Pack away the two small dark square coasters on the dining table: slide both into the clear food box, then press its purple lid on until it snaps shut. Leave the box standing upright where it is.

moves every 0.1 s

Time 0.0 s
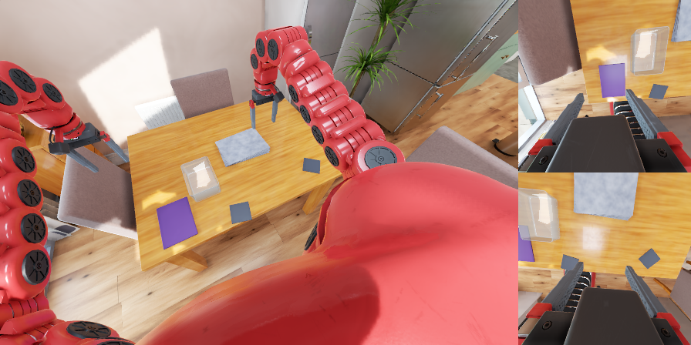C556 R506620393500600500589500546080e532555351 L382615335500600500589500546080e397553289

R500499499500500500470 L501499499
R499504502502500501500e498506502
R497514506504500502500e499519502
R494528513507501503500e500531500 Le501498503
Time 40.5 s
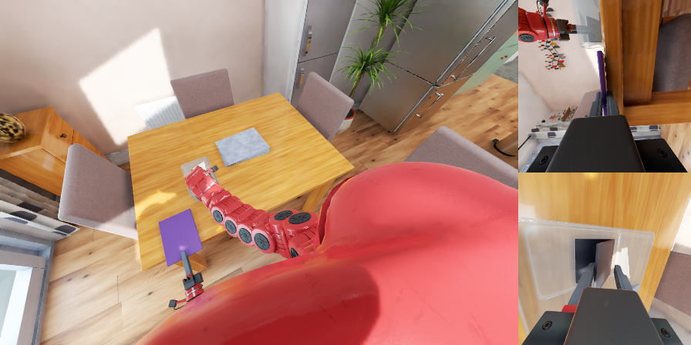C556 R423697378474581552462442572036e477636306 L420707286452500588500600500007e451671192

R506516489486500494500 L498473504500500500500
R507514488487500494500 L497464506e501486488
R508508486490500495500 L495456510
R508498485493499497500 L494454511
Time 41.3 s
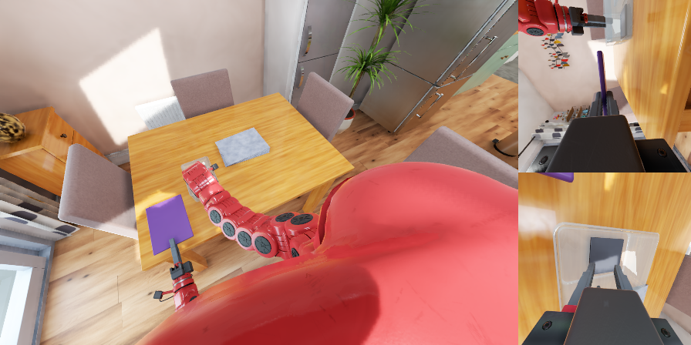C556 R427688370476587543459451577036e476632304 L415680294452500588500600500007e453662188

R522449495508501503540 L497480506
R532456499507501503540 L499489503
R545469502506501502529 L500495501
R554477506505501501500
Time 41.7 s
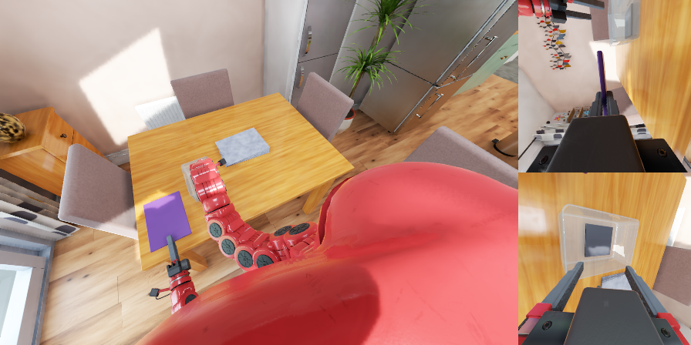C556 R438674370472582550462443573080e477630293 L415677295453500588500600500007e453660188

R563486507504501500500e520506489
R566490508503500500500e523506495
R569492509503500500500e526507500
R570492509503501500500e528508504
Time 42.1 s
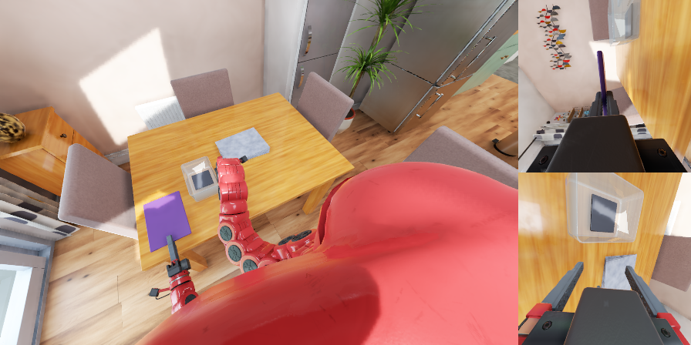C556 R460670373471580553463440571080e485632290 L415677295453500588500600500007e452660188

R570491509503501500500e530508508
R570492509503501500500e532508511
R570492509503500500500e533506514
R568491509503500500500e533504516
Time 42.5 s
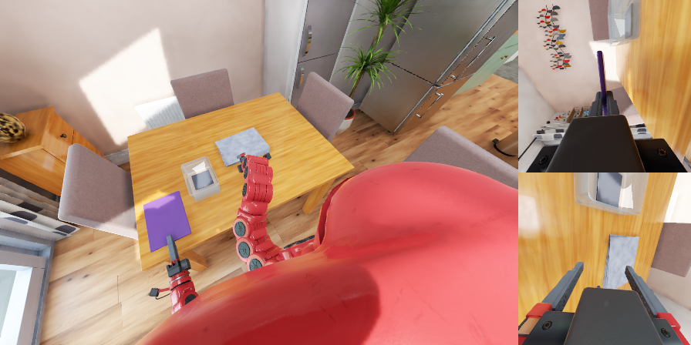C556 R484668376470578556464437569080e495635293 L415677295453500588500600500007e452660188

R559493507502500500500e529503515 Le504501500
R547494505e524502513
R530496503e515501509
Re507500505
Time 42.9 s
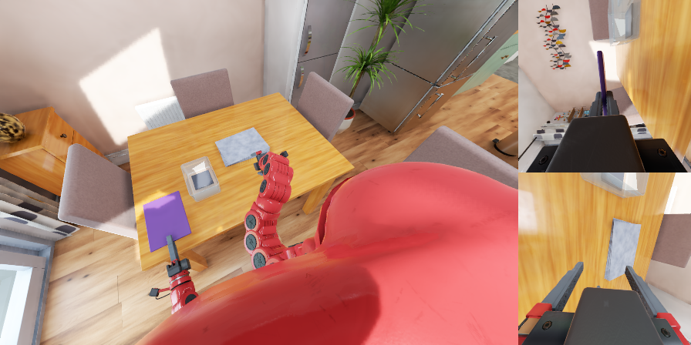C556 R498666378470577557465436568080e504636297 L415677295452500588500600500007e453660188

R505499500
hold
hold
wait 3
R500500499
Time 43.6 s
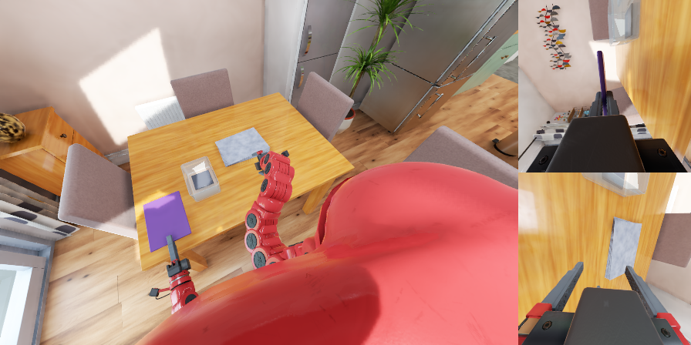C556 R499666378470577557464436568080e505636298 L415677295453500588500600500007e453660188

hold
hold
R500499499
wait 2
L506499510
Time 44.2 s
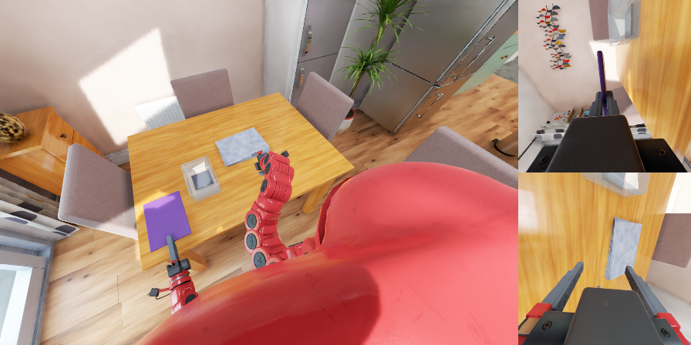C556 R499666378470577557464436568080e504636298 L415677295453500588500600500007e453660188

L510500523
L517500540
L522500553
L525499561
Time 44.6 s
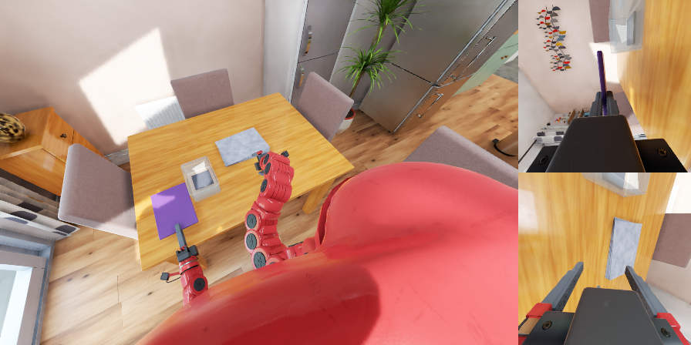C556 R499666378470577557464436568080e504636298 L420677309452499588500600501007e459665199

L527499563499502499500
L527500564
L527500563e524506560
L525501559499502500500e520503557
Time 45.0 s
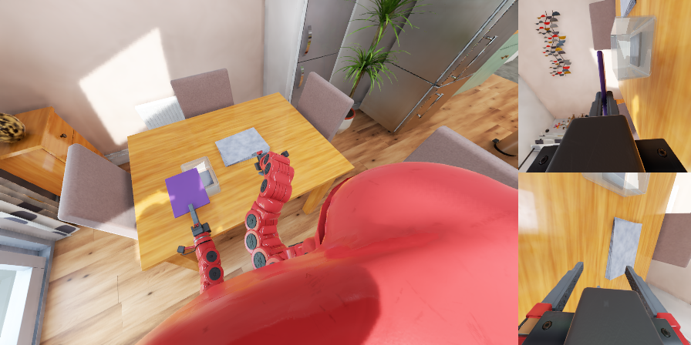C556 R499666378470577557464436568080e504636298 L429677331453499588500600501007e467669219

L523504553e516502553
L520506547
L517510539
L512508530
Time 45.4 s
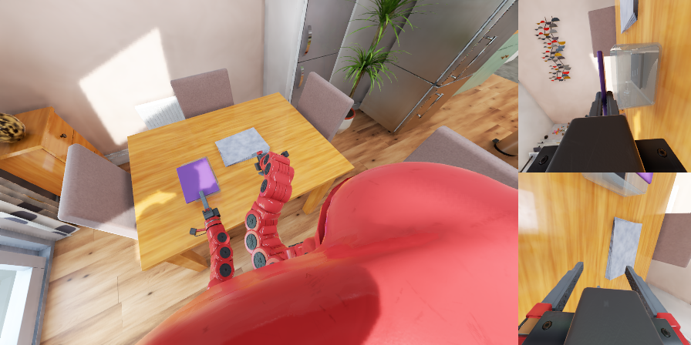C556 R499666378470577557464436568080e504636297 L435680347454499589500600501007e470670236

L507508520
L504504510
hold
L500500500
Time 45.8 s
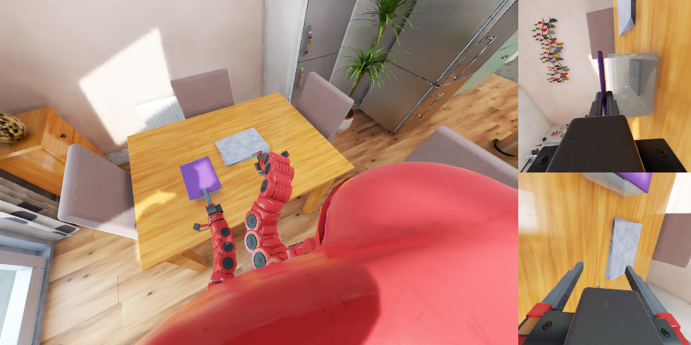C556 R499666378470577556464436568080e504636297 L437682351454500589500600500007e471670242

hold
hold
L500501499
L499503499
L499506499
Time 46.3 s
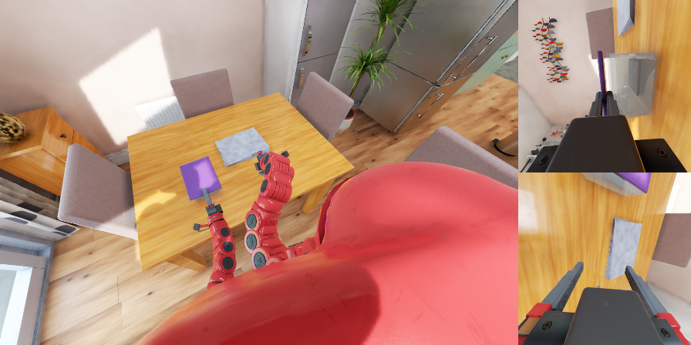C556 R499666378470577556464436568080e504636298 L436683351454500589500600500007e470671242

L498508499
L499507499
L499504499500500499517
hold
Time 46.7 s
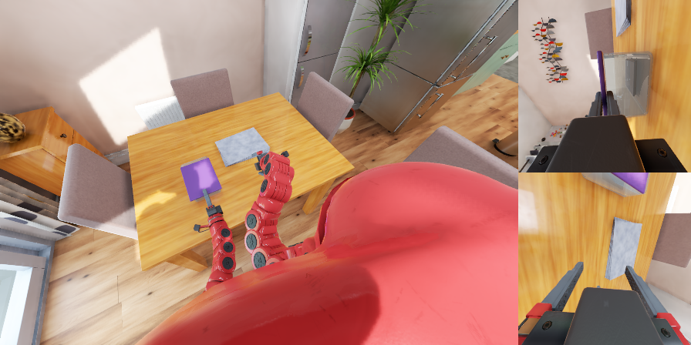C556 R499666378470577556464436568080e504636297 L436686351454500589500600500015e469671242

L499500499500500500500
hold
L500499499
L503499495
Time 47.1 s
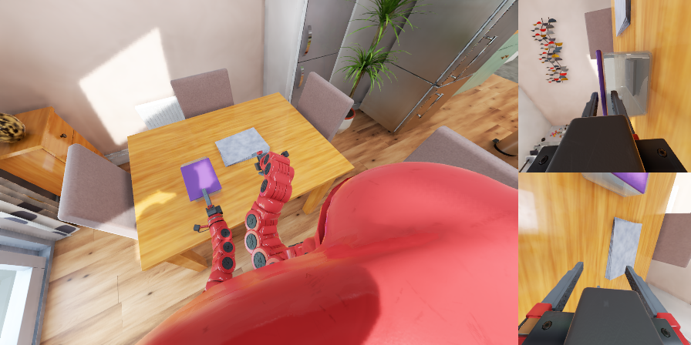C556 R499666378470577556464436568080e504636298 L436686351454500589500600500024e468671242

L506499489
L509497482
L511494479
L510489483
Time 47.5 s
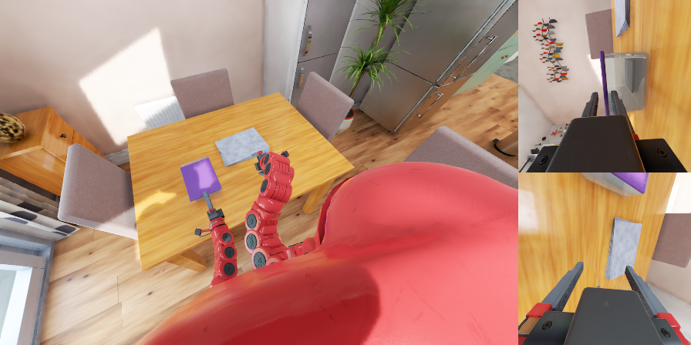C556 R499666378470577556464436568080e504636298 L439685345454500589500600500024e470671238

R500498499501500500500 L506487490
L500487502
L495491511
L493496515
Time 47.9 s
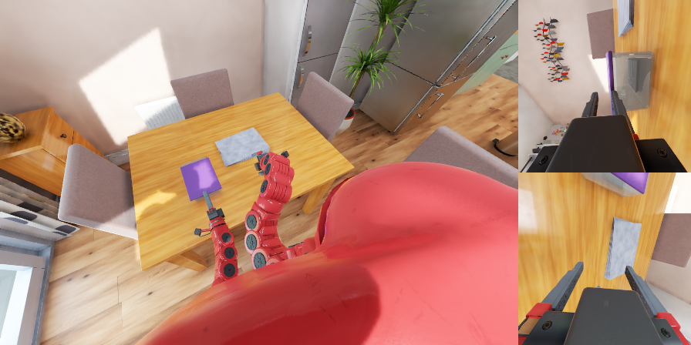C556 R499666378470577557464436568080e504636297 L439681346454500589500600500024e472670236

L492498516
L494498512
L496499507
hold
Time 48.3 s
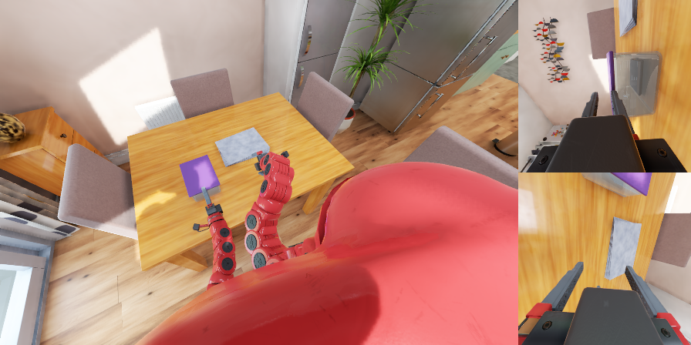C556 R499666378470577557464436568080e504636297 L437681350454500589500600500024e470670241

hold
L500499500
hold
hold
L500499499
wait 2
L500499500
hold
